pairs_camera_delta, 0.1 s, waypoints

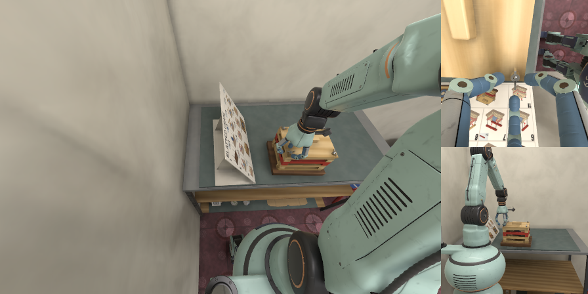R 277 15 633, 0 53 85, -45 75 -48, 37, tips 0 -26 146, 21 13 145, -26 15 147. Base. Camera 737, 0 -54 -84

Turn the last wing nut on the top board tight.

position x=+15 y=+12 z=-7 rotation rx=+0.5 ry=+0.0 rz=-0.3 grip=+12 thumb thumb_x=+0 thumb_y=-7 thumb_z=+0 index index_x=+7 index_y=+3 index_z=+1 middle middle_x=-3 middle_y=+1 middle_z=+0 | base forward=+0 left=+0 turn_left=+0.0
